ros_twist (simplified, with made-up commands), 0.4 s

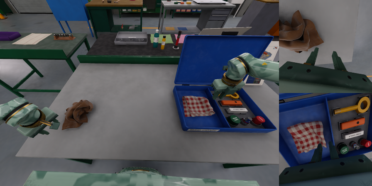R 489 -419 126, 1 -15 -99, 2 -99 15, 23. L 306 442 79, 12 21 -97, -90 44 -1, 46. Base. Head 2 50. Camera 137 3 565, 64 2 -77, 4 -100 0

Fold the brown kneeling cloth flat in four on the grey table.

right_twist: {linear: {x: 0.000, y: 0.000, z: 0.000}, angular: {x: 0.00, y: 0.00, z: 0.00}}
right_gripper: {position: 0.023}
left_twist: {linear: {x: 0.037, y: -0.003, z: -0.114}, angular: {x: -0.05, y: -0.07, z: -0.10}}
left_gripper: {position: 0.043}
cmd_vel: {linear: {x: 0.000, y: 0.000}, angular: {z: 0.000}}
head: {pan: 0.00, tilt: 0.00}
